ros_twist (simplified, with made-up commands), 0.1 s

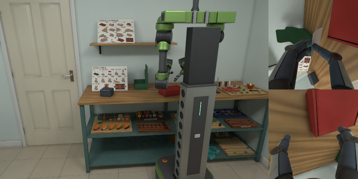R 520 -155 996, -7 37 -93, -13 92 37, 126, tips 0 -73 146, 12 72 147, -12 72 147. L 465 89 1069, 82 5 -57, -57 -3 -82, 0, tips 0 5 143, 12 -6 146, -12 -6 146. Base. Camera -1372 763 1542, 94 -19 -30, -20 -98 -1

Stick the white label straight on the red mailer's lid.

right_twist: {linear: {x: 0.002, y: -0.003, z: -0.001}, angular: {x: 0.00, y: 0.00, z: 0.00}}
right_gripper: {position: 0.126}
right_thumb: {thumb_x: 0.000, thumb_y: 0.000, thumb_z: 0.000}
right_index: {index_x: 0.000, index_y: 0.000, index_z: 0.000}
right_middle: {middle_x: 0.000, middle_y: 0.000, middle_z: 0.000}
left_twist: {linear: {x: -0.011, y: -0.241, z: 0.002}, angular: {x: -0.01, y: 0.02, z: 0.20}}
left_gripper: {position: 0.000}
left_thumb: {thumb_x: 0.000, thumb_y: 0.000, thumb_z: 0.000}
left_index: {index_x: 0.000, index_y: 0.000, index_z: 0.000}
left_middle: {middle_x: 0.000, middle_y: 0.000, middle_z: 0.000}
cmd_vel: {linear: {x: 0.000, y: 0.000}, angular: {z: 0.00}}
